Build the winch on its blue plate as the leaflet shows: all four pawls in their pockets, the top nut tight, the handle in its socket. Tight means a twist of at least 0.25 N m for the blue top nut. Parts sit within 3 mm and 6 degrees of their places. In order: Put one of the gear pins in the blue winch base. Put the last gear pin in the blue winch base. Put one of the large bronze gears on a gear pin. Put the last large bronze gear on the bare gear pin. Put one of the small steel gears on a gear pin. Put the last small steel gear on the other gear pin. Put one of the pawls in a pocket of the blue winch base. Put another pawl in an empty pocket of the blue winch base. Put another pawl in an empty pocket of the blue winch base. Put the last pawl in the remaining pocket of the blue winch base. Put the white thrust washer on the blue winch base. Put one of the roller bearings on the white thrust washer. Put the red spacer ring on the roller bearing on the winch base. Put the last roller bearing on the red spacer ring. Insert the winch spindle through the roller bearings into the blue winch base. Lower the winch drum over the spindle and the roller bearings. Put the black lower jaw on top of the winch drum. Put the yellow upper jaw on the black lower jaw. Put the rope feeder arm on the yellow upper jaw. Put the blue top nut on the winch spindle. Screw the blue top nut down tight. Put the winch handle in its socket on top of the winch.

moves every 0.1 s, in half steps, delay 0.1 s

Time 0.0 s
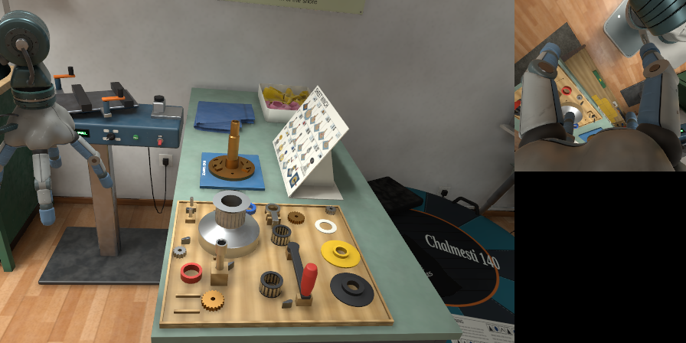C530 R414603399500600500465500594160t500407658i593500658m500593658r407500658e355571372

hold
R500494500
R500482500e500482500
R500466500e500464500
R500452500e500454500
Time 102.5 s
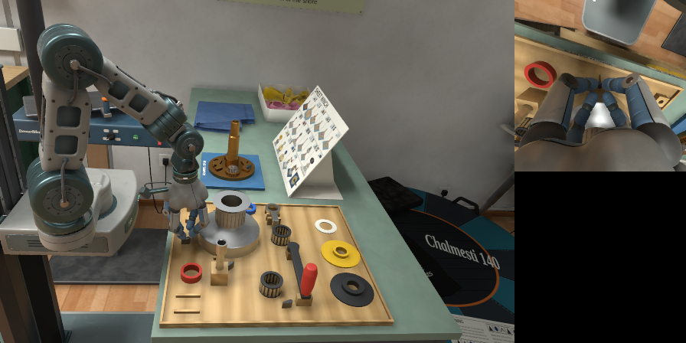C530 R468664449502600501538498593017t500482658i518500657m500518657r482500657e420550422

hold
hold
R501514502499504498500t500499500i502500500m500501500r499500500
R503526501501508497500
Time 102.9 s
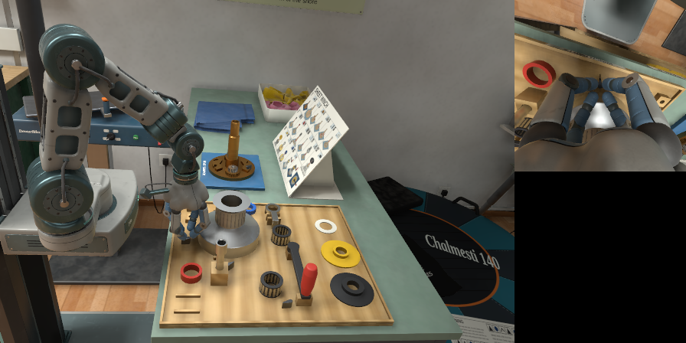C530 R468664450503600502538497593017t500482658i518500657m500518657r482500657e421550422

R502528499501506497500
R499522498
R497512499
R501504502
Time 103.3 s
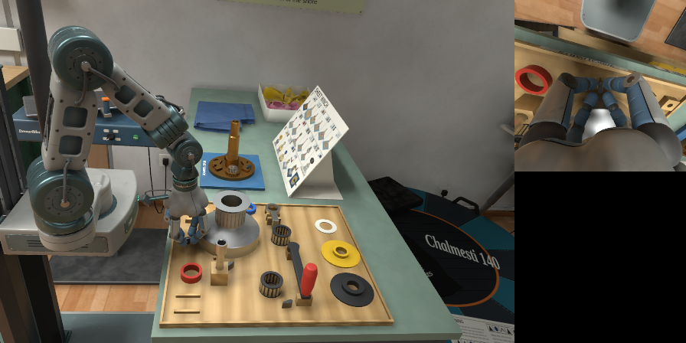C530 R468669449504600502541497591019t500481658i520500657m500519657r481500657e424551424

hold
R500500500t500506500i495500500m500495500r505500500
hold
Rt500506500m500495500r505500500
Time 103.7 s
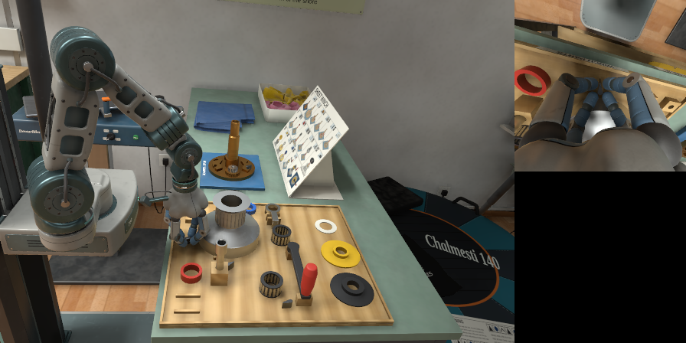C530 R468670449505600502541497591013t500485658i517500657m500516658r484500657e424551424

Rt500506500i495500500m500495500r505500500
Rt500503498i497500498m500497498r503500498
Rt500506496i491500495m500491495r508500495
Rt500509494i486500492m500485491r514500492
Rt500510494i485500492m500484491r515500492
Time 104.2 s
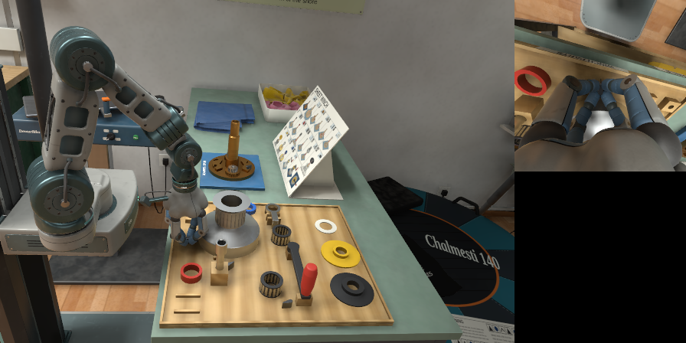C530 R468670449505600502541497591009t500487657i515500657m500514657r486500657e424551424

Rm500485492r514500493
Rr513500493
hold
hold
R501498488
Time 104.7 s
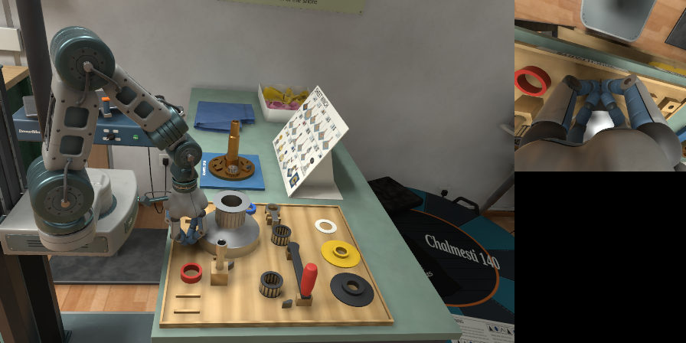C530 R468670450505600502541497591008t500487657i515500657m500514657r487500657e424551424

R502496475
R504496463
R505498461e484504489
R504502463
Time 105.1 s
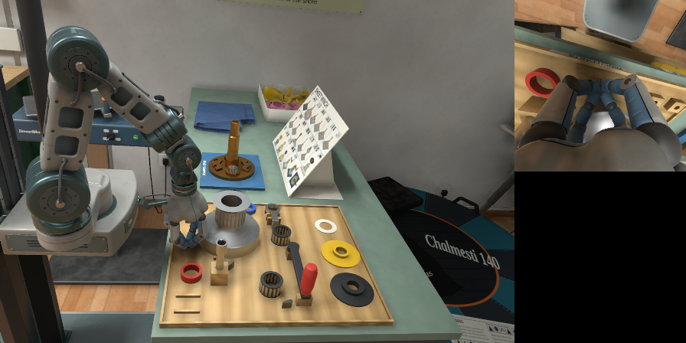C530 R469669443504600502541496591008t500487657i515500657m500514657r487500657e422551422

R502502471t500507497i489500495m500489495r510500495
R504502483t500502499i496500498m500496498r503500498
Rt500499500i501500500m500501500r499500500
Rt500497500i503500500m500503500r497500500
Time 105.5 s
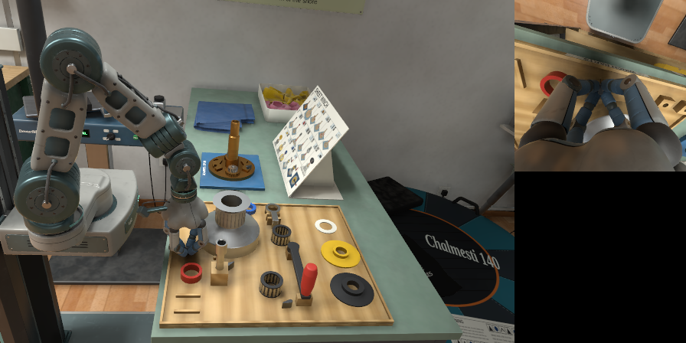C530 R469670439504600502541496591009t500486657i515500657m500514657r486500657e421551421

Rt500495500i505500500m500505500r495500500
Rt500487500i512500500m500512500r488500500
Rm500510500
Rt500493500i506500500
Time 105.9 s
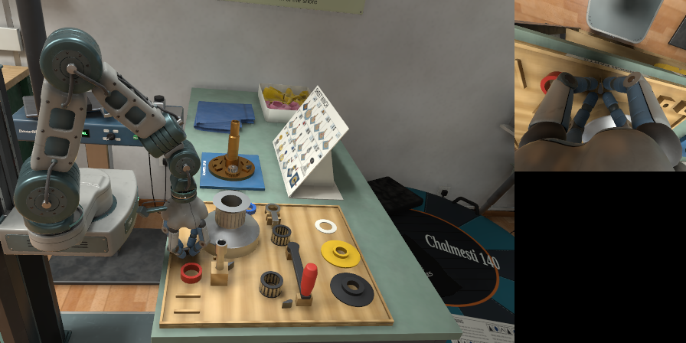C530 R469670439505600502541497591025t500477657i523500657m500522657r479500657e421551421

hold
hold
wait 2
R497500499500492500500
R495500498498482501500
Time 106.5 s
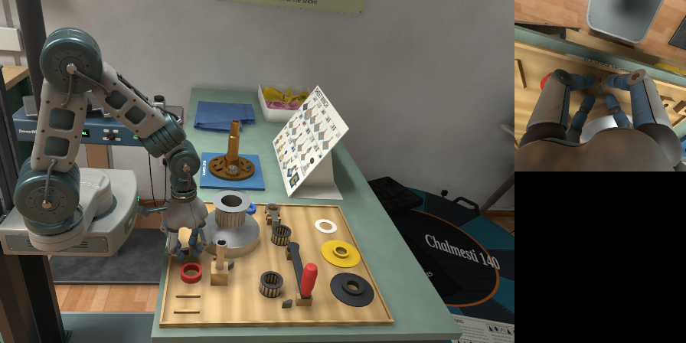C530 R469670439505600502541497591034t500473657i526500657m500527657r473500657e421551421

R495500498498470501500
R496500500499462503500
R497500499497460503500
R499500498496460502500
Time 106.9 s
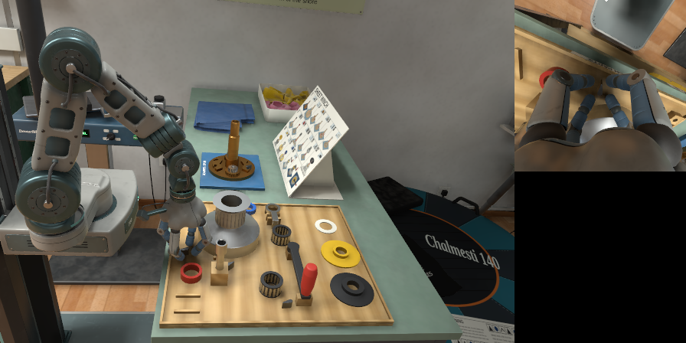C530 R468670439503600502519498598034t500473657i526500657m500527657r473500657e421551421

R500500500498460501500
R498500501498462501500
R500500500499468503500
R500500500499472503500
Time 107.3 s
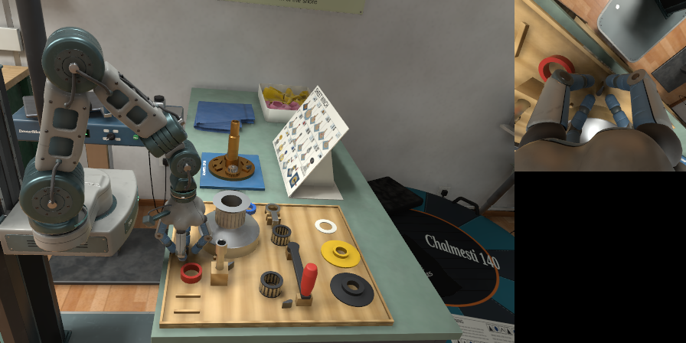C530 R468670439502600501491500600034t500473657i526500657m500527657r473500657e422551421

R500498500498476501500
R500498500498476501500
R500500500500476500500
R500502500501478502500
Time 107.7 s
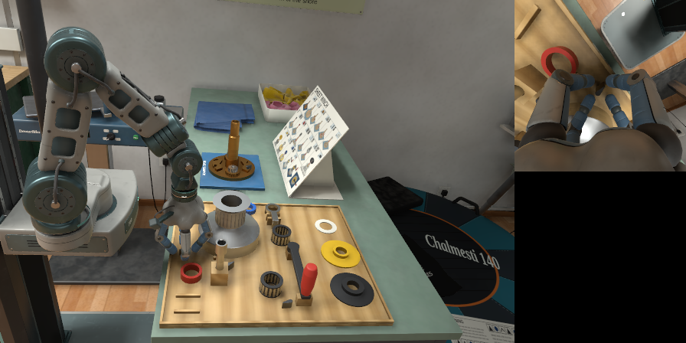C530 R468670439500600500473500596034t500473657i526500657m500527657r473500657e423551421

R500500500
R500500500498496501500
hold
hold
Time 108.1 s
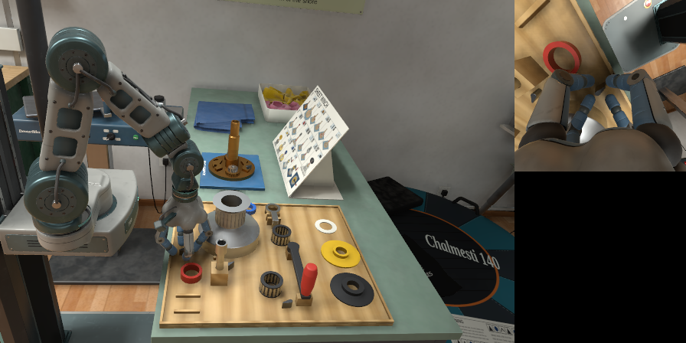C530 R468670439500600500465500594034t500473657i526500657m500527657r473500657e424551421

hold
Rt500505500i496500500m500495500r504500500
hold
Rt500505500i496500500
Rt500505500i496500500m500495500r504500500
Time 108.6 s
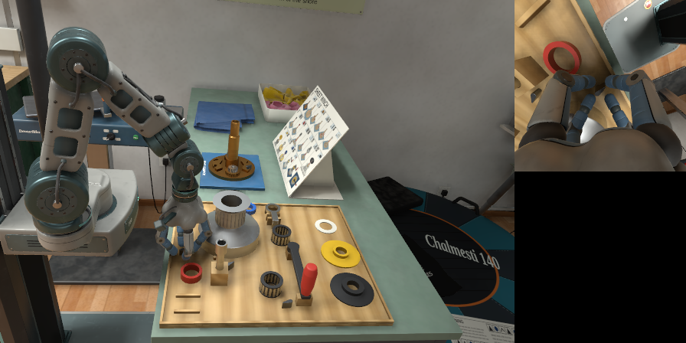C530 R468670439500600500466500594026t500478657i523500657m500523657r476500657e424551421

Rt500505500i496500500m500495500r504500500
Rt500505500i496500500
Rt500505500i495500500m500495500r504500500
Rt500505500i501500500m500495500r499500500
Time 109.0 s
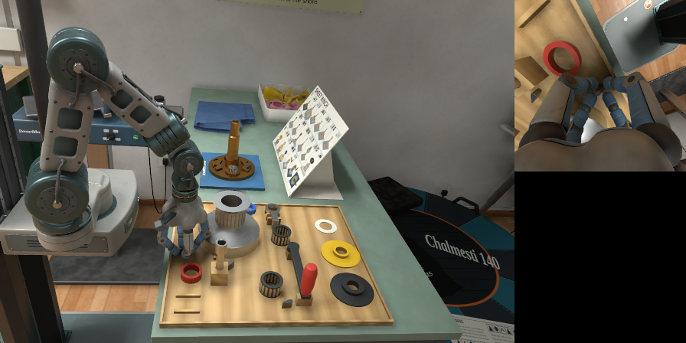C530 R468670439500600500466500594016t500483657i520500658m500518657r479500657e423551421

Rt500505500i501500500m500495500
Rt500505500m500495500
Rt500505500m500495500
Rt500501500m500497500
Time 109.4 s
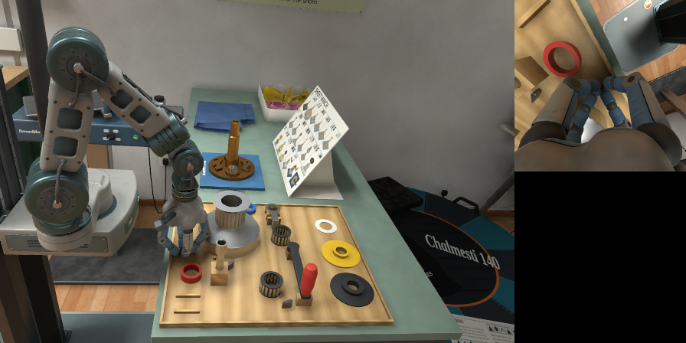C530 R468670439500600500466500594005t500489658i521500658m500513658r478500657e423551421

Rt500504498i493500497m500494497r506500498
Rt500507495i487500494m500488493r512500495
Rt500511493i482500491m500484489r517500492
Ri484500492m500484490
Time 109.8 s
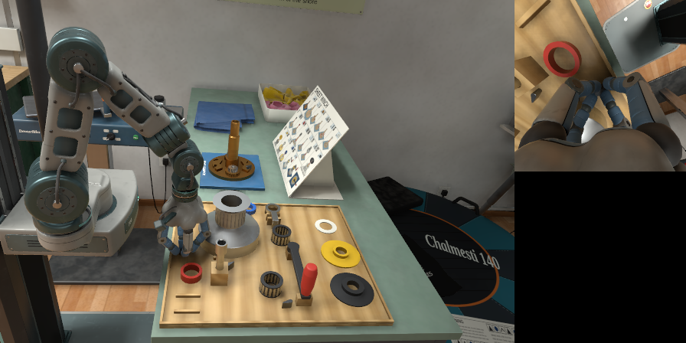C530 R468670439500600500466500594003t500490657i519500657m500511657r480500657e424551421

hold
hold
R498482505
R491466515500498500500t500508496i488500494m500487493r512500494
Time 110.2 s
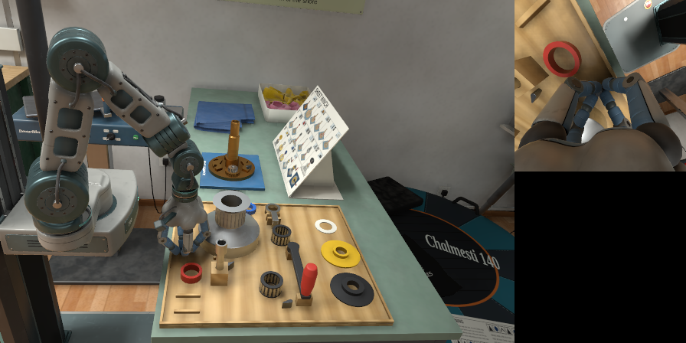C530 R468670439500600499466500594002t500490657i518500657m500511657r480500657e424551421

R478458538500496500500t500507496i489500495m500488493r511500495
R465462564500494500500t500508496i487500494m500486492r513500494
R463468584500494500500t500509495i486500493m500485491r515500493e478498505
R466474596502492499500t500511494i484500492m500483490r516500492
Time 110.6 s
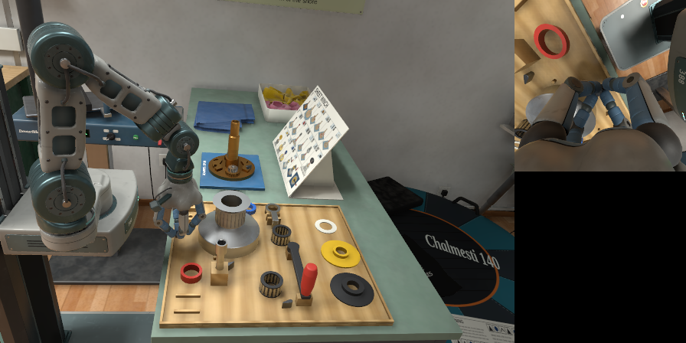C530 R462661451501600499462501593002t500490657i518500657m500511657r480500657e416549420

R475480603503492501500
R488482608502492499500
R497486608502492499500t500510494
R498488610504492498500e558502547
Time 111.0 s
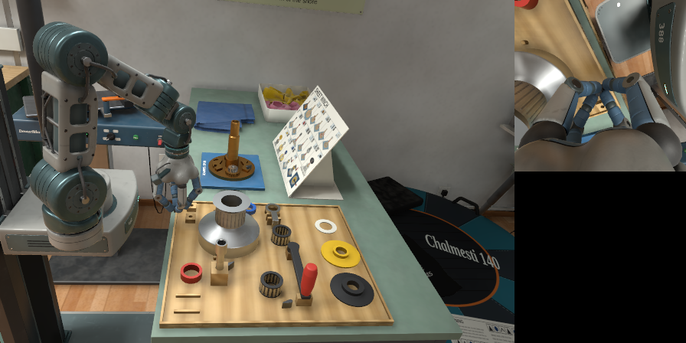C530 R459657470502600500458501591002t500490657i518500657m500511657r480500657e419549423

R500488609504492498500e558502553
R505490611504492498500t500507497i489500495m500488493r511500495
R505490609503492497500
R506490609503492497500
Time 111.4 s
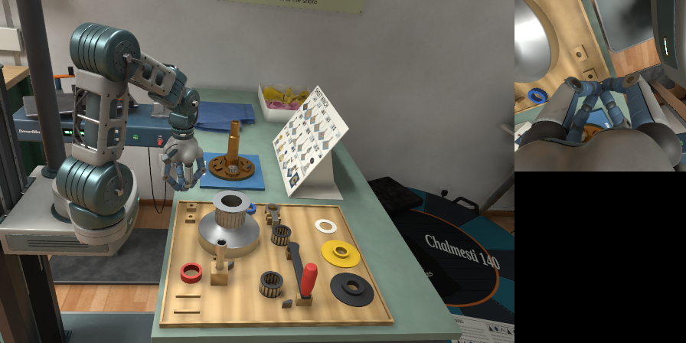C530 R459654495503600502452500588002t500490657i518500657m500511657r480500657e433551439

R508490608503492497500t500508495i487500494m500486492r513500494
R509492610503492497500i488500494m500487492r512500494
R511492609503492497500t500509495i487500493m500485491r514500493
R514494607503492497500t500507496i488500494m500487492r512500494
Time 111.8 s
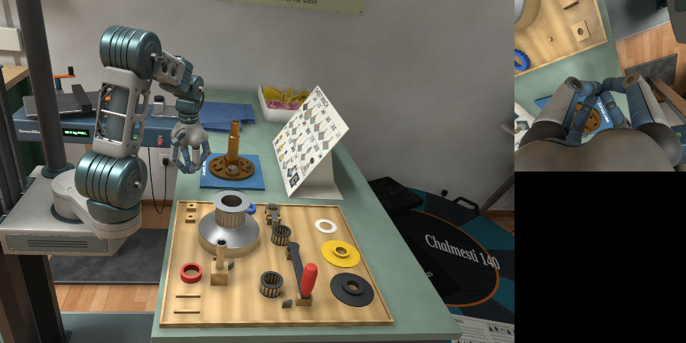C530 R461653518505600503447500585002t500490657i518500657m500511657r480500657e440554455

R516496606502492495500t500508495i487500493m500485491r514500493
R519498607504492494500t500507496i489500495m500487493r512500494e518532581
R525502607504492494500t500509496i487500494m500485492r514500494e518536581
R531506600504490494500t500510495i485500493m500484490r516500492
